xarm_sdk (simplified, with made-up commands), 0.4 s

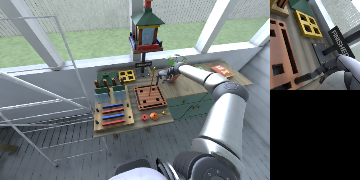R 589 -353 888, 0 1 -100, 90 43 0, 19, tips 13 17 104, 13 61 105, 5 36 62, -9 34 55. Base. Head -15 51. Camera 124 -22 1440, 61 -17 -78, -27 -96 0
arm.set_servo_cartesian([588.6, -352.9, 887.6, -179.9, -0.4, 115.2])
arm.set_gripper_position(201)
arm.move_thumb(13.0, 17.1, 104.2)
arm.move_index(12.7, 61.2, 105.3)
arm.move_middle(5.3, 36.4, 62.2)
arm.move_ring(-8.6, 33.6, 55.1)
base.move(0.0, 0.0, 0.0)
head.move(-15.4, 51.0)

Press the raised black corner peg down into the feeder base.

arm.set_servo_cartesian([586.9, -353.2, 868.0, -179.2, -0.4, 115.2])
arm.set_gripper_position(203)
arm.move_thumb(13.1, 17.1, 104.3)
arm.move_index(12.9, 61.2, 105.4)
arm.move_middle(5.3, 36.6, 61.6)
arm.move_ring(-8.6, 33.4, 54.9)
base.move(-0.1, 0.1, 0.0)
